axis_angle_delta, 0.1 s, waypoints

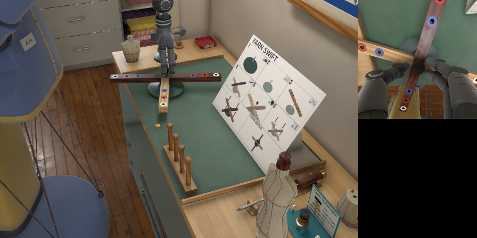R 583 144 113, 0 -1 -100, 30 -95 1, 37, tips 0 -31 177, 15 29 178, -15 29 178. Camera 760 -1192 862, -8 80 -60, 100 8 -2

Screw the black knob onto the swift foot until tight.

position: -0.2 0.0 0.1; rotation: 0.01 0.02 1.00 30.4; gripper: 2.4; thumb: 0.0 0.8 0.0; index: 0.0 -0.7 0.0; middle: 0.0 -0.7 0.0
